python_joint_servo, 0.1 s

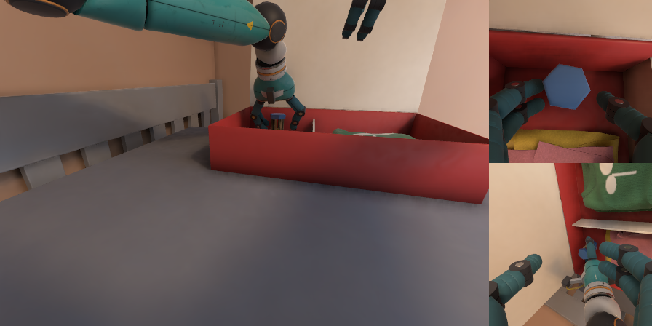R joints 118 60 -67 99 -109 83 79, 637 -118 1057, 60 5 -80, -78 23 -58, 61, tips 0 -40 145, 12 39 146, -12 38 146. L joints 106 27 -72 52 -115 58 -46, 752 1 849, 53 -15 -83, -18 -98 6, 56, tips 0 37 145, 12 -36 146, -12 -36 146. Torso joints 401. Base. Head 8 22. Camera 190 13 965, 92 13 -37, 14 -99 0
right.servo_j([2.051, 1.045, -1.163, 1.723, -1.895, 1.452, 1.372])
right.gripper.move(0.061)
right.move_thumb(0.000, -0.040, 0.145)
right.move_index(0.012, 0.039, 0.146)
right.move_middle(-0.012, 0.038, 0.146)
left.servo_j([1.845, 0.472, -1.265, 0.902, -2.007, 1.017, -0.807])
left.gripper.move(0.056)
left.move_thumb(0.000, 0.037, 0.145)
left.move_index(0.012, -0.036, 0.146)
left.move_middle(-0.012, -0.036, 0.146)
torso.move(0.401)
base.move(0.000, 0.000, 0.000)
head.move(0.138, 0.384)

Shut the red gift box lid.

right.gripper.move(0.062)
right.move_thumb(0.000, -0.040, 0.146)
right.move_middle(-0.012, 0.039, 0.146)
left.gripper.move(0.063)
left.move_thumb(0.000, 0.040, 0.146)
left.move_index(0.012, -0.039, 0.147)
left.move_middle(-0.012, -0.039, 0.147)
